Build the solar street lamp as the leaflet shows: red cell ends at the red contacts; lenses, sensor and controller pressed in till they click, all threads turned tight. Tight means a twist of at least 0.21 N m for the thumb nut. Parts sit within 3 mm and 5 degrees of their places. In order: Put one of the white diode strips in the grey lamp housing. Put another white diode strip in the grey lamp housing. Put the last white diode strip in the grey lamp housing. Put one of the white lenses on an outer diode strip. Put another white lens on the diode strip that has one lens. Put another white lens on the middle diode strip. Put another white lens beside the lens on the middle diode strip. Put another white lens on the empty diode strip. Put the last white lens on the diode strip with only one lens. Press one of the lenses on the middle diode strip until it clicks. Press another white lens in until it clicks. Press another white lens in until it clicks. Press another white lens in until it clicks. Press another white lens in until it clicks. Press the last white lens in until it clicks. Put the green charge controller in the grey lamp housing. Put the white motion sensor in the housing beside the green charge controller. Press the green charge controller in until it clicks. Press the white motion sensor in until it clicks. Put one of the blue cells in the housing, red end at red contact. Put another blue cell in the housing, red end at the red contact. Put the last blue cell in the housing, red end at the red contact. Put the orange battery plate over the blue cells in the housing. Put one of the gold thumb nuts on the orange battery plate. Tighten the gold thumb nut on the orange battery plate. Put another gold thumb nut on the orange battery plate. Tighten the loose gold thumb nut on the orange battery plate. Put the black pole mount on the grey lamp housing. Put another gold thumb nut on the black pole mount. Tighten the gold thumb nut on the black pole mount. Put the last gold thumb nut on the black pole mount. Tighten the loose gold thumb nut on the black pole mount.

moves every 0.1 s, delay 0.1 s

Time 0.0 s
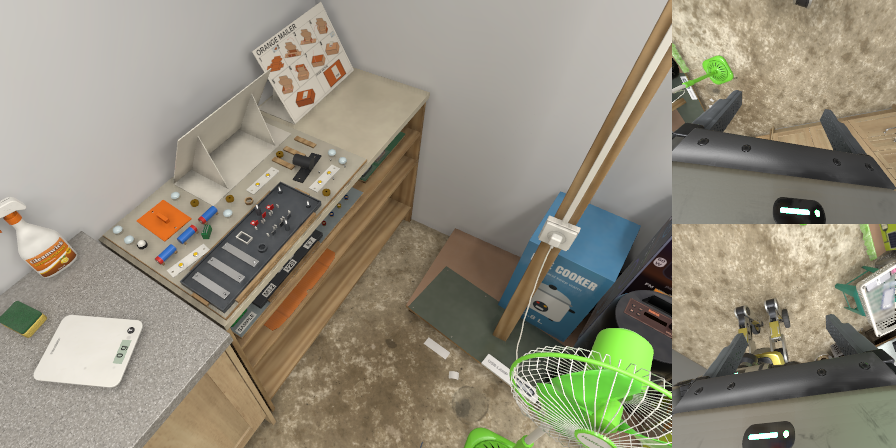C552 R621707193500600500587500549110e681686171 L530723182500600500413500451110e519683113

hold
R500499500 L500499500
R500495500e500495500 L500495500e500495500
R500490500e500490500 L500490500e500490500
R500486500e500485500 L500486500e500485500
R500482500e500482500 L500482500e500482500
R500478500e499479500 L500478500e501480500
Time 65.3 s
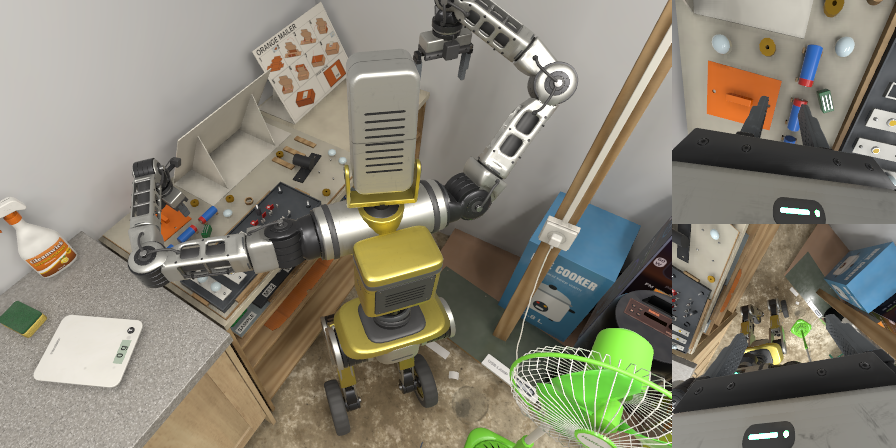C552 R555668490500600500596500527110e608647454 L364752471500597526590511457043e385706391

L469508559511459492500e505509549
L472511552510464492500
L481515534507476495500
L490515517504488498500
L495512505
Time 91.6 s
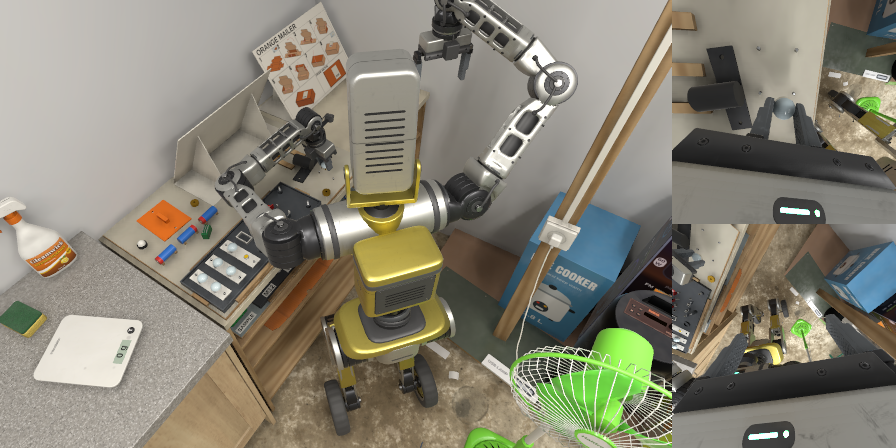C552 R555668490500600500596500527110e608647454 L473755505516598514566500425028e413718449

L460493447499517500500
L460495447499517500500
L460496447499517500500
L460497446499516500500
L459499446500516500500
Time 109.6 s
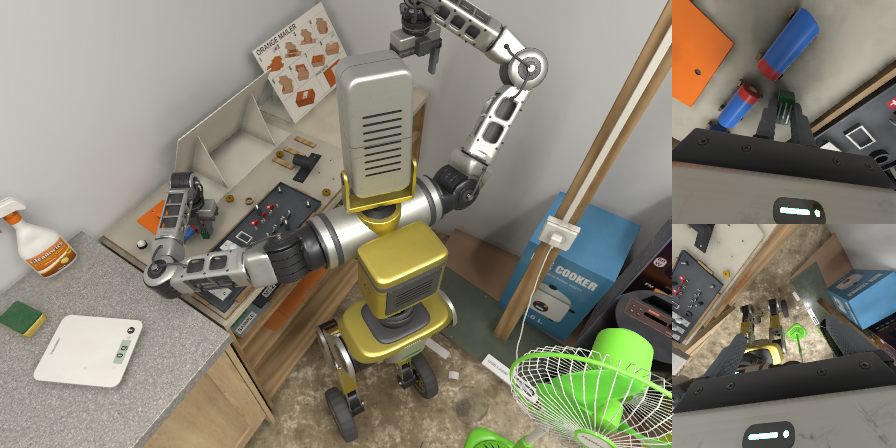C552 R539668495500600500590500543110e596647468 L384769456500600500600500492019e388719384

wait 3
L502489499500498500500
L506478498500494500500
L520472494500480500500
L535473489500466500500
L543480487500458500500
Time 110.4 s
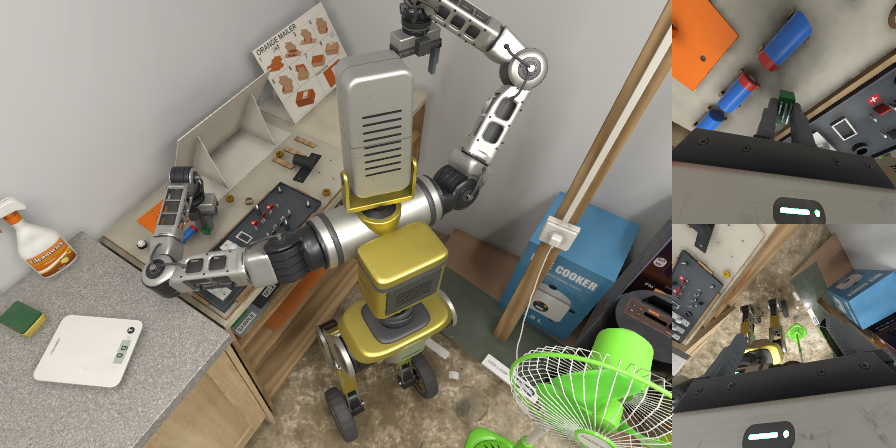C552 R539668495500600500590500543110e596647468 L390760454500600500599500513019e388716383

L544489487500455499500e499496496
L543499487500457499500
L539505488500461499500
L527510492500473499500
L514512496500485499500
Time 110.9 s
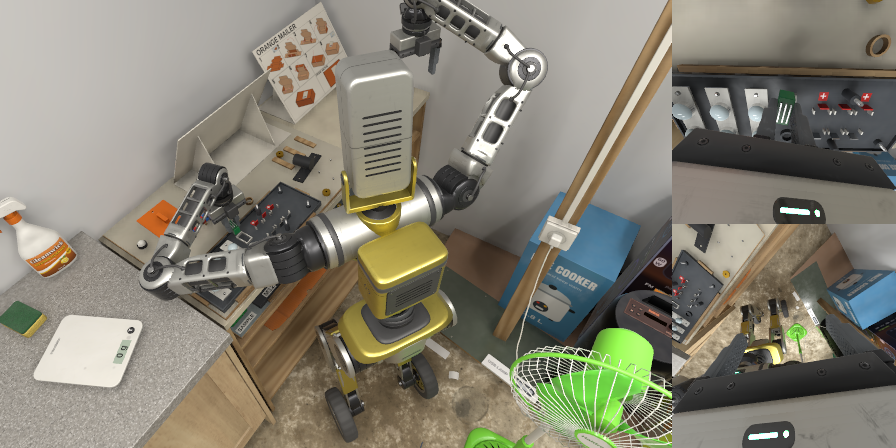C552 R539668495500600500590500543110e596648468 L413757448500600501563499577019e388716381

L506510499
L502507500
L500504500
hold
hold
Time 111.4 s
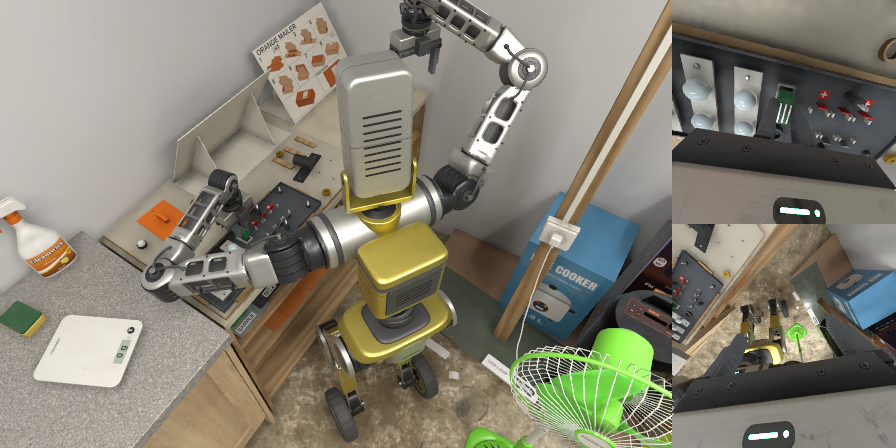C552 R539668495500600500590500543110e596648468 L415761448501600501557499582019e388717381

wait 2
L500502500499499500500
L500504500
L500507500499500500500
L500509500
L500510500
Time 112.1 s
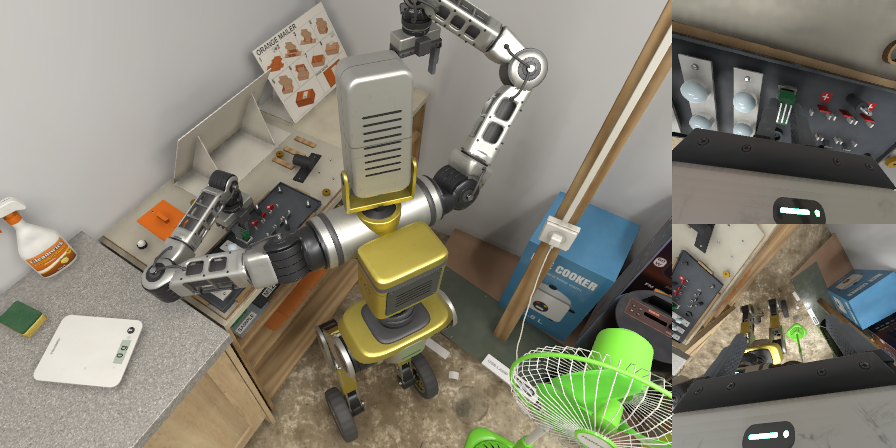C552 R539668495500600500590500543110e596648468 L415764448501600500556500583019e388718382

L500509500
L499506500
hold
hold
L499502500500500500523
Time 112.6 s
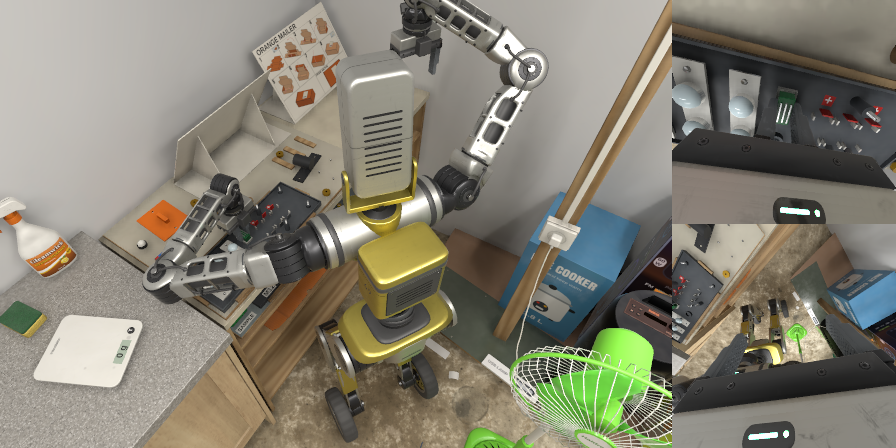C552 R539668495500600500590500543110e596648468 L415766448501600500557500582019e389719381

L499500500
L500499500
L500496500
L499489500500499500500
L493481500500497500500
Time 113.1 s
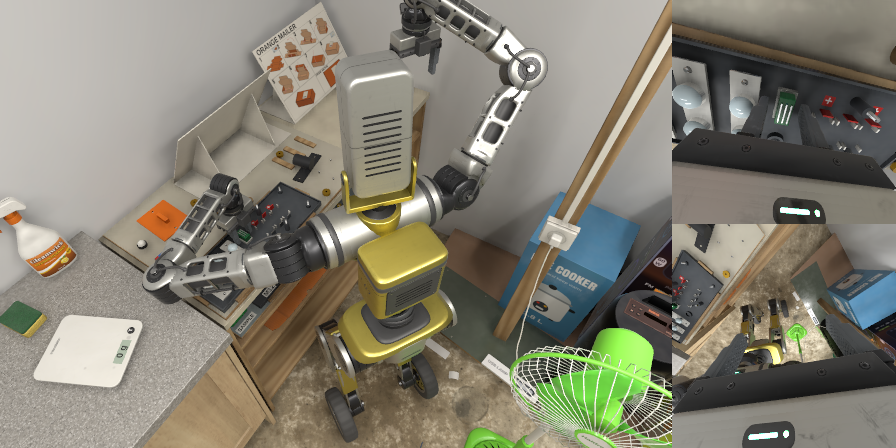C552 R539668495500600500590500543110e596648468 L414764448501600500556500583042e388718381

L476475500500488500500
L457472500500479500500
L444477500500474500500
L438484500500471500500
L436490501500469501500
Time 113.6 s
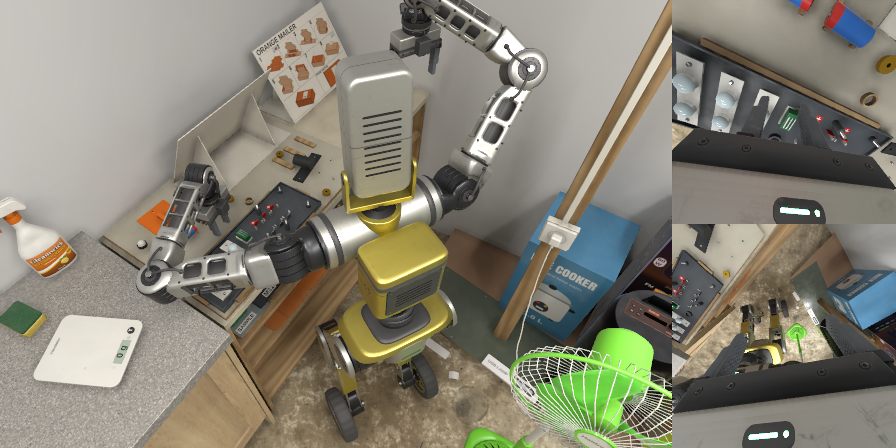C552 R539668495500600500590500543110e596648468 L391752447501600500521500598042e388713377

L435493500500469501500
L435497500500469500500
L434500501500469501500
L434504501500469501500
L436506501500469501500
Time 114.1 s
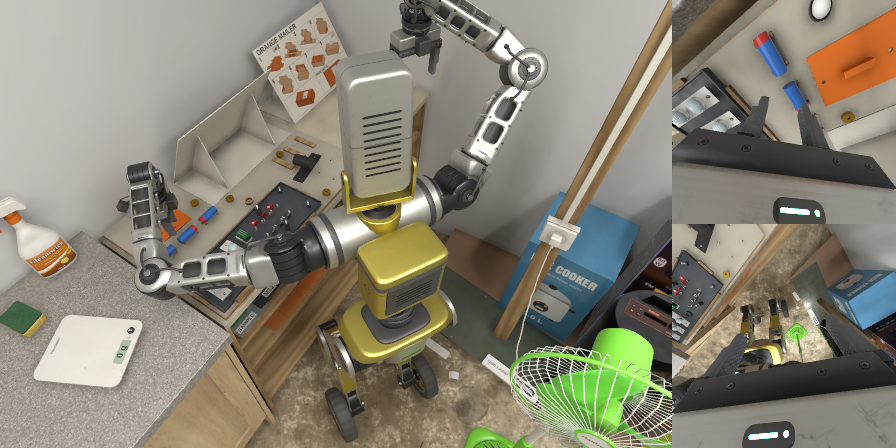C552 R539668495500600500590500543110e596648468 L356750446501600501464500593042e387712383

L443511501500473501500
L453515501499478502500
L471516501499486502500
L487515501
L496511501500499501500
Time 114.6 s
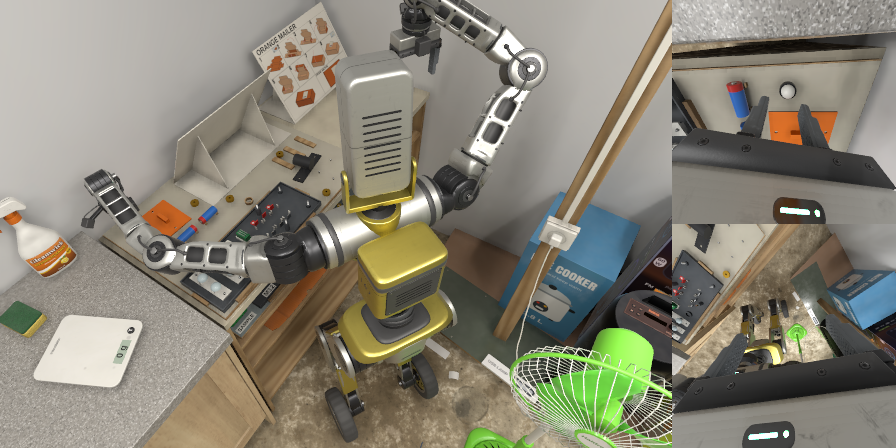C552 R539668495500600500590500543110e596648468 L336756445501600501435500576042e388712396

L499507501
hold
L500501500
hold
L500501500
hold
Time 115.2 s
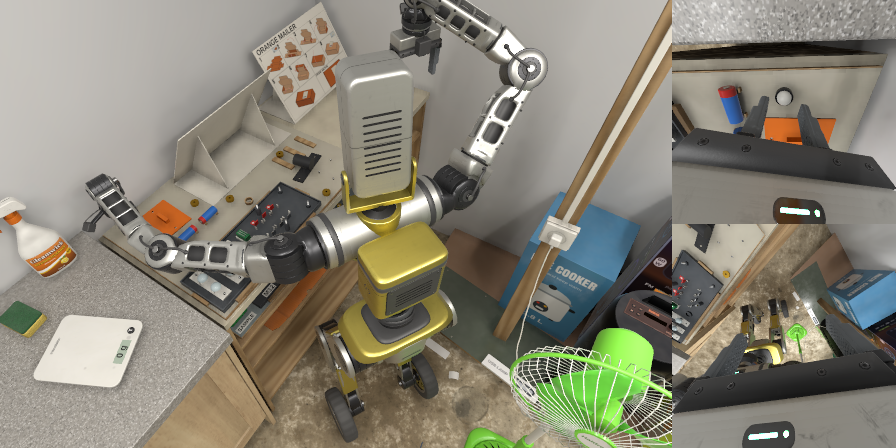C552 R539668495500600500590500543110e596648468 L336759445500600501434500576042e388712396

hold
hold
L501510501
L501520502499501501500
L501524502
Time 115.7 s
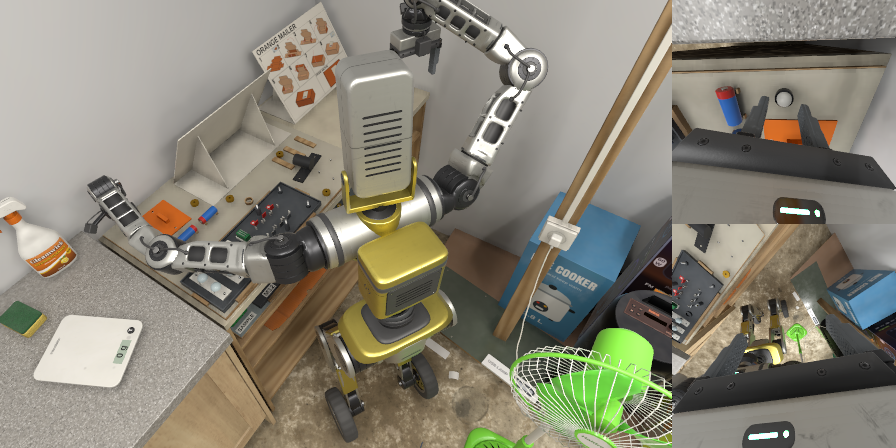C552 R539668495500600500590500543110e596648468 L336765446500600500435500576042e389714397

L500521501500500500500
L500512500
L500504500
L500500500
hold
L500500500500500500460
L500500500500500500460
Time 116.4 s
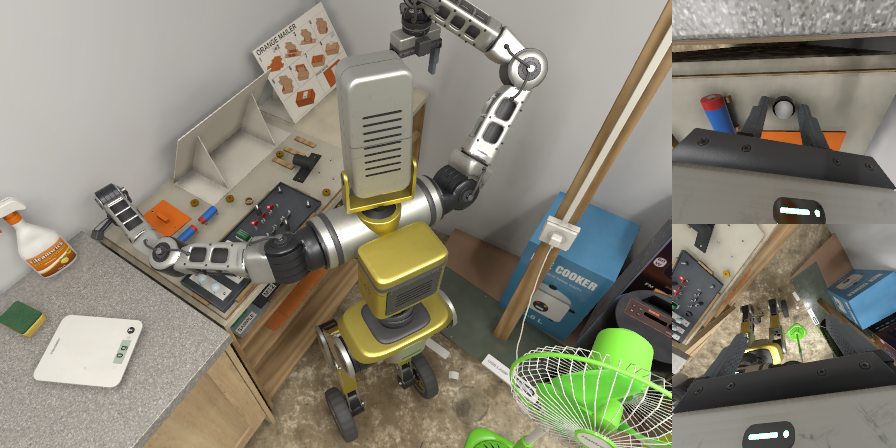C552 R539668495500600500590500543110e596648468 L336769446500600500435500576042e389716397

L500500500500500500460
L500500500500500500490
L500500500500500500490
L500500500500500500490
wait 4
L502491500500501500500
L506481499500503500500
L520475497500510500500
